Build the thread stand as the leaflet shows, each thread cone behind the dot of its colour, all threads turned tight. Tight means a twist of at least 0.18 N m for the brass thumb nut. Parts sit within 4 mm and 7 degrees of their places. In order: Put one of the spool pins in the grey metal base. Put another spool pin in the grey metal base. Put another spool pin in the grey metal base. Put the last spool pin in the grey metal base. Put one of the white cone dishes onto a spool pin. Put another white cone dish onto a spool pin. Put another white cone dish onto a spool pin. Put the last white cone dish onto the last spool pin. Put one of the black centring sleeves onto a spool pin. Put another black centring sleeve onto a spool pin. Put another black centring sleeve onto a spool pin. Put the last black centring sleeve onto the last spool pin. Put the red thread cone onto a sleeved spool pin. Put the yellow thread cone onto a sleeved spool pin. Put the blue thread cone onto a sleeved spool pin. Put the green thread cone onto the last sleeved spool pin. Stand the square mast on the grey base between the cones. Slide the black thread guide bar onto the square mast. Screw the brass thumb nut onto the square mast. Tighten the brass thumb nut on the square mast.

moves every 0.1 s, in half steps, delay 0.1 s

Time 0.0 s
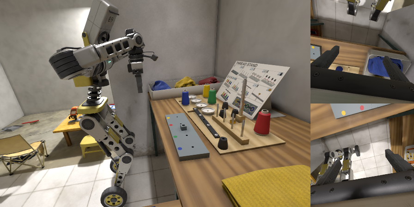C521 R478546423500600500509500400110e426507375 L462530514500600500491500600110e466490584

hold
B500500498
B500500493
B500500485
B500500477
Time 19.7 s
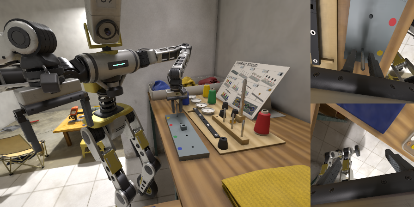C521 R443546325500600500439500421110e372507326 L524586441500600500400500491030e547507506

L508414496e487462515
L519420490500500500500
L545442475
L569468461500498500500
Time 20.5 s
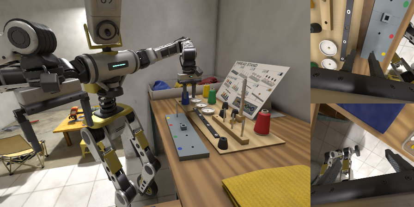C521 R443546325500600500439500421110e372507326 L544567429499600500401499490040e548500499

L589514450
L589514450498496499500
L589514450
L585514452
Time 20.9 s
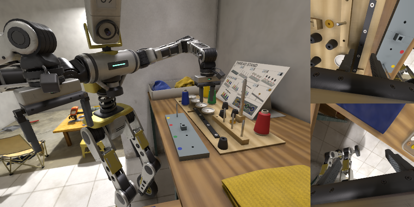C521 R443546325500600500439500421110e372507326 L563569419499600500401499488040e551502486

L572512458
L555510468500498497500
L531506485
hold
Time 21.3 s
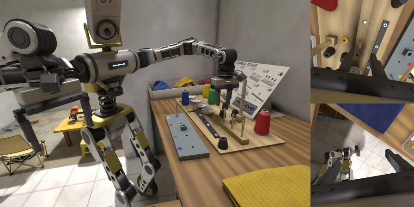C521 R443546325500600500439500421110e372507326 L577572411500600500401500487040e552504477

hold
L500500500500500500500
hold
hold
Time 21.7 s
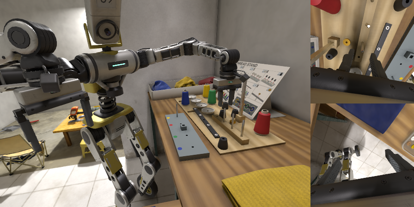C521 R443546325500600500439500421110e372507326 L578572411500600500401500487040e552504477

L501518498
L501540498
L500556500e502518491
L500562500
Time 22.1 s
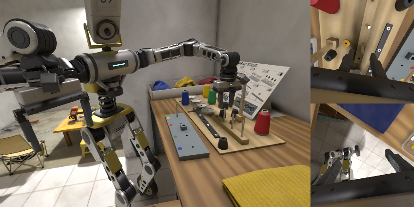C521 R443546325500600500439500421110e372507326 L578577410500600500401500487040e552507475

L500562500
L500556500
L500542500
L500526500
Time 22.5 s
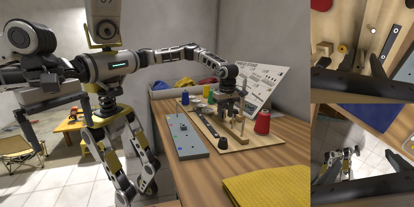C521 R443546325500600500439500421110e372507326 L578590410500600500401500487040e552512474

L500512500
hold
hold
L500500500500500500460
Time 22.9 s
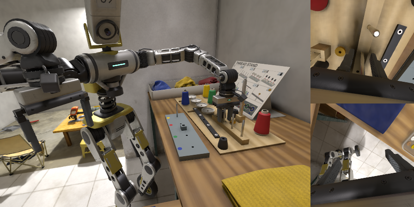C521 R443546325500600500439500421110e372507326 L578592410500600500401500487040e552513473

hold
hold
hold
hold
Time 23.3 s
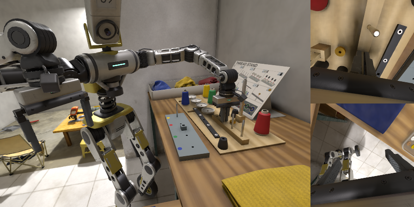C521 R443546325500600500439500421110e372507326 L578592410500600500401500487007e552513473

hold
L500478500
L500456500
L500448500
L500454500
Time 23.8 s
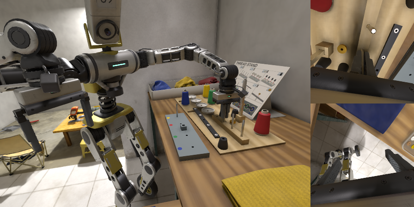C521 R443546325500600500439500421110e372507326 L578585410500600500401500487007e552510475

L500472500
hold
hold
hold
L478502505
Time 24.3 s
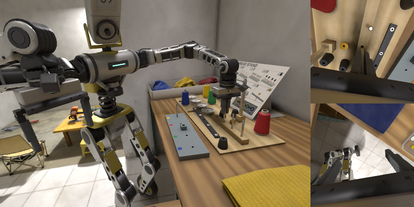C521 R443546325500600500439500421110e372507326 L578581410500600500401500487007e552508475

L451504508
L427504515500502500500
L414506519e498486527
L407510521500502500500
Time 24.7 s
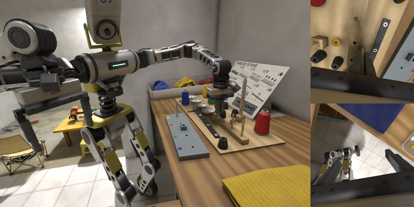C521 R443546325500600500439500421110e372507326 L566582413500600500401500488007e552506481

L405510520500502500500
L405508520502504501500
L406508518
L406508518499502502500
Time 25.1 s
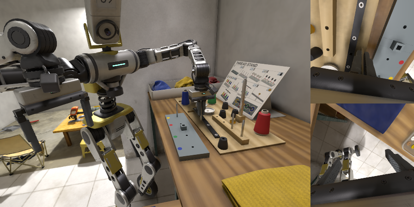C521 R443546325500600500439500421110e372507326 L546584417500600500401500490007e552505485

L408508519499502502500e500496500
L423506517e499494489
L444506510502502501500
L469504505
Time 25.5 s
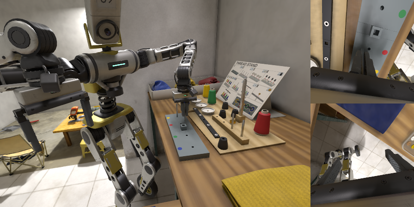C521 R443546325500600500439500421110e372507326 L528586421500600500400500491007e552505483

hold
hold
hold
L501504496
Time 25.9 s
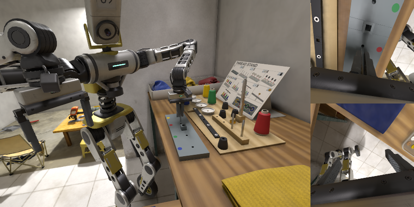C521 R443546325500600500439500421110e372507326 L526586421500600500400500491007e552505483

L501508490
L501512490
L501514496
L502518501
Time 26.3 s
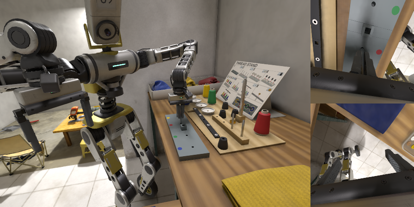C521 R443546325500600500439500421110e372507326 L526588419499600500400500491007e552506481

L502520501
L500520500
L500518500
L500512500
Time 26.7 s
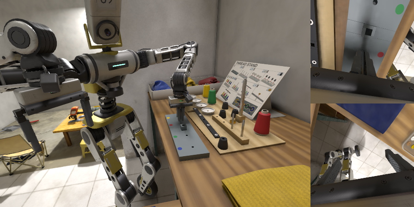C521 R443546325500600500439500421110e372507326 L526593420500600500400500491007e552508480

hold
L500500500
hold
L500500500500500500523
hold
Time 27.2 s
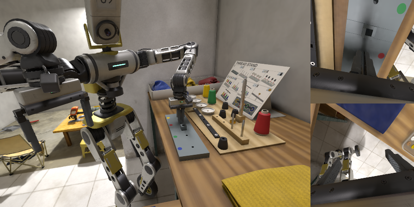C521 R443546325500600500439500421110e372507326 L526593420500600500400500491009e552509480

hold
hold
hold
hold
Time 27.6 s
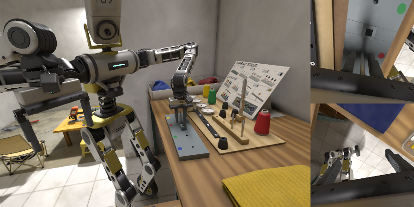C521 R443546325500600500439500421110e372507326 L526593420500600500400500491030e552509480

hold
L500470500
L500438500
L500416500
